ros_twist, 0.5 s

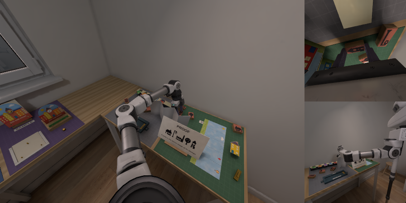R 756 -274 28, -22 -26 -94, 74 -67 1, 55. Base. Camera 254 -10 589, 75 -9 -65, -11 -99 0

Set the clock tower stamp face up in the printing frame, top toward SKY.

twist: {linear: {x: 0.002, y: 0.001, z: 0.069}, angular: {x: 0.01, y: -0.07, z: -0.10}}
gripper: {position: 0.045}
cmd_vel: {linear: {x: 0.000, y: 0.000}, angular: {z: 0.000}}
